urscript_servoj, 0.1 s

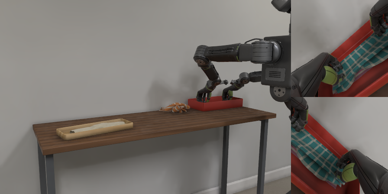R joints 62 34 -79 84 31 -52 56, 615 -138 31, 13 1 -99, 98 14 13, 13, tips 15 33 124, 21 61 126, 4 60 125, -12 61 122, -28 63 109. L joints 90 19 -123 83 37 -44 93, 610 67 35, 14 -2 -99, -98 12 -14, 13, tips 15 -33 125, 21 -61 125, 4 -61 126, -12 -62 122, -27 -64 109. Torso joints 404. Base. Camera -851 1285 376, 88 -45 -16, -46 -89 0
servoj([1.0791, 0.5877, -1.3727, 1.4696, 0.5422, -0.9159, 0.9738]) # right
rq_move(221) # right
set_thumb([0.015, 0.033, 0.124]) # right
set_index([0.021, 0.061, 0.126]) # right
set_middle([0.004, 0.060, 0.125]) # right
set_ring([-0.012, 0.061, 0.122]) # right
set_little([-0.028, 0.063, 0.109]) # right
servoj([1.5666, 0.3360, -2.1382, 1.4416, 0.6534, -0.7693, 1.6296]) # left
rq_move(220) # left
set_thumb([0.015, -0.033, 0.125]) # left
set_index([0.021, -0.061, 0.125]) # left
set_middle([0.004, -0.061, 0.126]) # left
set_ring([-0.012, -0.062, 0.122]) # left
set_little([-0.027, -0.064, 0.109]) # left
set_torso([0.404])
set_base([0.000, 0.000, 0.0000])

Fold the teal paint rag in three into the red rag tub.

servoj([1.0812, 0.5867, -1.3722, 1.4660, 0.5455, -0.9151, 0.9705]) # right
rq_move(184) # right
set_thumb([0.015, 0.021, 0.124]) # right
set_index([0.021, 0.072, 0.126]) # right
set_middle([0.004, 0.072, 0.125]) # right
set_ring([-0.012, 0.070, 0.122]) # right
set_little([-0.027, 0.073, 0.109]) # right
servoj([1.5658, 0.3349, -2.1383, 1.4345, 0.6566, -0.7647, 1.6252]) # left
rq_move(185) # left
set_thumb([0.015, -0.022, 0.125]) # left
set_index([0.021, -0.072, 0.125]) # left
set_middle([0.004, -0.073, 0.126]) # left
set_ring([-0.013, -0.072, 0.122]) # left
set_little([-0.027, -0.073, 0.109]) # left
set_base([0.000, 0.000, 0.0001])
